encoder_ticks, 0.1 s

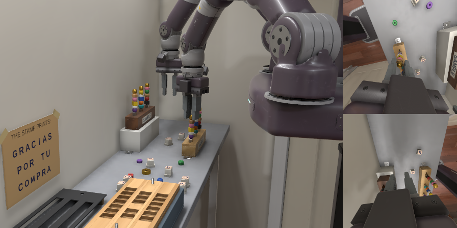R joints 34 36 23 81 0 41 55, 432 -443 161, -1 0 -100, -100 -2 1, 26. L joints -58 47 22 64 1 46 118, 322 -234 130, -1 0 -100, 87 -49 -1, 22. Torso joints 764. Base. Camera 171 989 424, 17 -96 -23, -98 -18 2
2436,2458,2304,2967,2044,2513,2675,26,1388,2587,2303,2780,2057,2572,3394,22,764,0,0,2048

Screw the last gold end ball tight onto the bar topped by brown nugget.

2436,2458,2304,2967,2044,2513,2675,26,1389,2586,2304,2782,2058,2569,3699,22,764,0,0,2048
